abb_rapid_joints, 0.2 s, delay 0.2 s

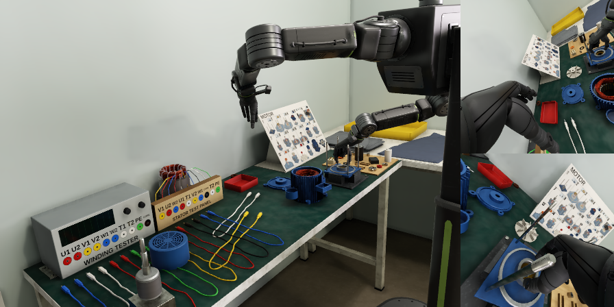R joints 20 30 -63 96 -1 -59 62, 445 -87 83, 1 0 -100, 99 11 1, 25, tips 13 13 104, 13 65 105, 5 36 61, -9 34 52, -18 33 48. L joints 102 73 -122 102 103 -34 -21, 506 320 322, 0 0 -100, -76 65 0, 81, tips 13 10 103, 18 -89 104, 3 -90 105, -11 -90 102, -24 -88 86. Torso joints 870. Base. Camera -596 1105 627, 82 -50 -29, -54 -84 -8
T_ROB_R: MoveAbsJ [20.0,29.7,-62.9,96.5,-1.4,-59.0,62.2], vmax, fine, tool0;
T_ROB_R: g_MoveTo 25.2;
T_ROB_R: Set_thumb [12.9,13.0,104.4];
T_ROB_R: Set_index [12.7,65.5,105.2];
T_ROB_R: Set_middle [5.5,36.2,60.9];
T_ROB_R: Set_ring [-8.6,33.8,51.7];
T_ROB_R: Set_little [-17.9,33.4,48.0];
T_ROB_L: MoveAbsJ [102.4,73.1,-121.5,102.3,102.9,-34.1,-21.4], vmax, fine, tool0;
T_ROB_L: g_MoveTo 80.6;
T_ROB_L: Set_thumb [12.6,10.3,103.3];
T_ROB_L: Set_index [17.7,-89.0,104.3];
T_ROB_L: Set_middle [3.3,-89.5,105.2];
T_ROB_L: Set_ring [-10.5,-90.1,102.1];
T_ROB_L: Set_little [-23.6,-87.9,85.7];
Set_torso [869.5];
Set_base [0.0,0.0,0.0];

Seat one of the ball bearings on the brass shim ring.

T_ROB_R: MoveAbsJ [23.2,33.5,-60.3,110.8,5.1,-71.5,59.1], vmax, fine, tool0;
T_ROB_R: g_MoveTo 25.8;
T_ROB_R: Set_thumb [13.0,13.5,104.4];
T_ROB_R: Set_index [12.6,65.7,105.2];
T_ROB_R: Set_middle [5.5,36.5,62.0];
T_ROB_R: Set_ring [-8.6,33.7,54.8];
T_ROB_R: Set_little [-17.7,32.5,49.4];
Set_base [-0.1,0.1,0.0];
